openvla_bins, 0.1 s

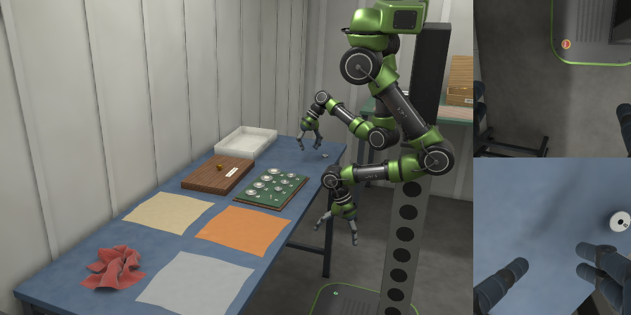R 350 -53 2117, 4 92 38, 96 -14 23, 47, tips 0 -33 146, 12 32 147, -12 31 146. L 371 286 1639, -14 86 49, 87 35 -36, 126, tips 0 75 145, 12 -74 147, -12 -74 147. Base. Camera 1690, -1 -93 -38

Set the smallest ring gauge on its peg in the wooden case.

139 127 135 128 135 131 95 128 128 128 128 128 128 128 128 128 128 128 128 128 128 128 255 128 128 128 128 128 128 128 128 128 128 128 128
